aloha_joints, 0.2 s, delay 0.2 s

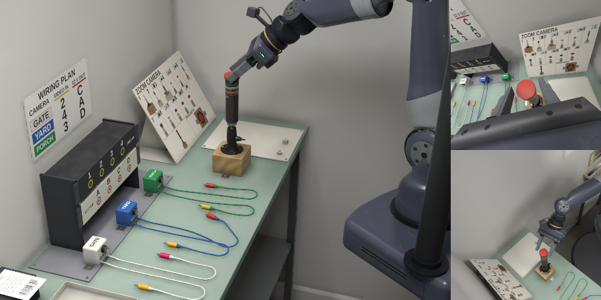R joints -9 19 93 45 37 115, 561 177 272, 52 51 -69, 70 -71 0, 54. Torso joints 406. Camera -671 1115 912, 70 -52 -49, -60 -80 0
[-0.160, 0.330, 1.620, 0.791, 0.637, 2.005, 0.49, 0.406]

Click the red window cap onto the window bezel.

[-0.120, 0.255, 1.658, 0.794, 0.684, 1.992, 0.49, 0.406]
